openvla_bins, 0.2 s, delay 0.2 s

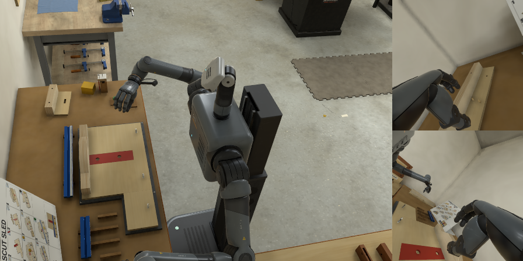R -326 -100 1780, -29 95 9, -19 3 -98, 46, tips 16 15 123, 26 77 124, 6 78 124, -15 78 121. L -258 613 1194, -23 80 56, 53 -38 76, 66, tips 17 -6 124, 27 -88 125, 6 -88 125, -16 -89 121. Base. Camera 1454, 8 -69 -72

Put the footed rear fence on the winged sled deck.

128 128 128 128 128 128 122 128 128 128 128 128 128 128 128 128 128 128 128 114 151 116 143 100 94 175 128 128 128 128 128 128 128 128 128 128 128 128 128 128 128
